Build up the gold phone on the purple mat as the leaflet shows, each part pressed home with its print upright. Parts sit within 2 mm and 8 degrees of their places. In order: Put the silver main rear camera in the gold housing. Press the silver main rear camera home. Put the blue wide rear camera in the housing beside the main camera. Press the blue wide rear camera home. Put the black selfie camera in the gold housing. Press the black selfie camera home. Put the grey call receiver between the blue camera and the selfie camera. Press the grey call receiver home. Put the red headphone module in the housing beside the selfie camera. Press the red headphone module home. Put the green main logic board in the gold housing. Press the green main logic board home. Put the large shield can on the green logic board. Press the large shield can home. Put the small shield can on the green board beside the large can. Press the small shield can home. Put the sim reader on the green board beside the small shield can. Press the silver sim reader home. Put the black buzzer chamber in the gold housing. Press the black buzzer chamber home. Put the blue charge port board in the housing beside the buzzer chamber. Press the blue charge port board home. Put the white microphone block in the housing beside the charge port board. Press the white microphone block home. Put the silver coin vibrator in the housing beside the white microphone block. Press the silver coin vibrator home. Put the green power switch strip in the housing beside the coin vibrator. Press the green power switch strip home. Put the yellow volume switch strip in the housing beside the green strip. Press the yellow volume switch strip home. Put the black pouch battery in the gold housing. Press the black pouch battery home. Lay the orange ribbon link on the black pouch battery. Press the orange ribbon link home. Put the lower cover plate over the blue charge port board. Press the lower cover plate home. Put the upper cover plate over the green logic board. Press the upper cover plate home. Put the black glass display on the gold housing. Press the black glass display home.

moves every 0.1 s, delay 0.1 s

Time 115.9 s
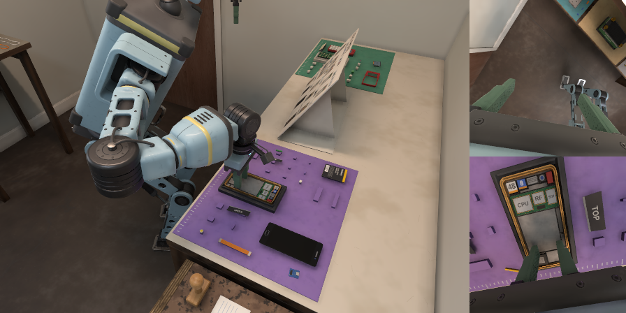C543 R508668406501600501455501411030e445608360 L504624614500600501501501400110e439588650

hold
R498497501
R498495501
R495495502
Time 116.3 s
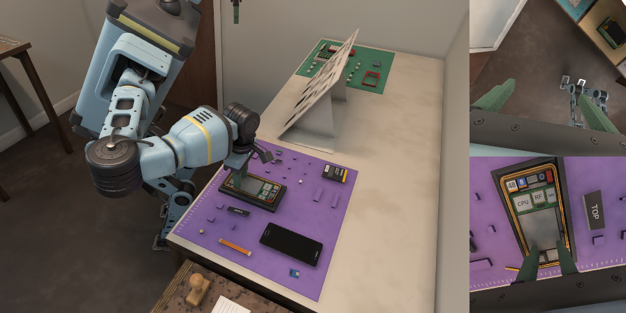C543 R507667406501600501455501411030e445608360 L504624614500600501501501400110e439588650

R492498504
R491500504
R492502504
R495505502
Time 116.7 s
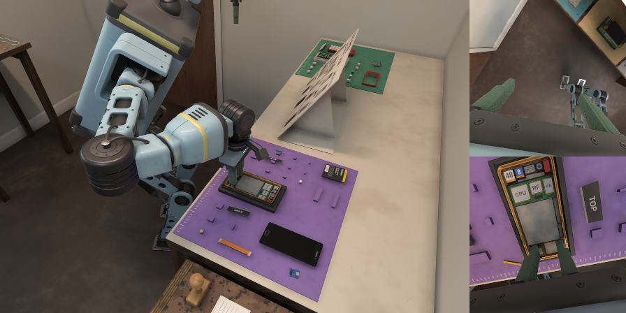C543 R504666407501600501455501411030e443607360 L504624614500600501501501400110e439588650

R498508501
R500509500
R500511500
R500512500
